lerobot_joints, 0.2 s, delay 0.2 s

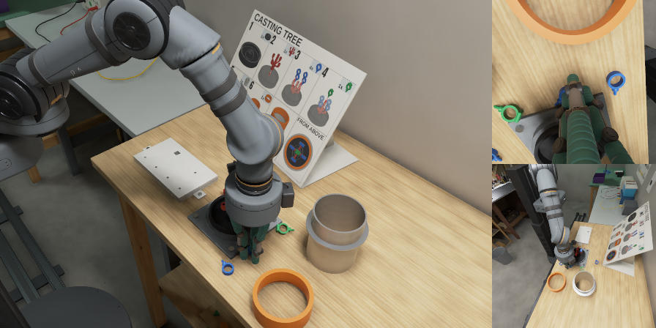R joints 54 3 52 94 -10 40 -3, 371 -465 863, 0 1 -100, -90 -43 0, 13. Torso joints 805. Base. Camera 4 -857 1575, 50 56 -66, 75 -66 1
{"j1.pos": 53.9, "j2.pos": 3.4, "j3.pos": 51.7, "j4.pos": 94.5, "j5.pos": -9.9, "j6.pos": 40.0, "j7.pos": -3.4, "grip.pos": 10, "t1.pos": 804.7, "forward.pos": 0.0, "left.pos": 0.0, "turn_left.pos": 0.0}

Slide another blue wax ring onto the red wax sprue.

{"j1.pos": 53.9, "j2.pos": 3.3, "j3.pos": 51.9, "j4.pos": 94.4, "j5.pos": -9.9, "j6.pos": 39.8, "j7.pos": -3.7, "grip.pos": 0, "t1.pos": 804.6, "forward.pos": 0.0, "left.pos": 0.2, "turn_left.pos": 0.0}
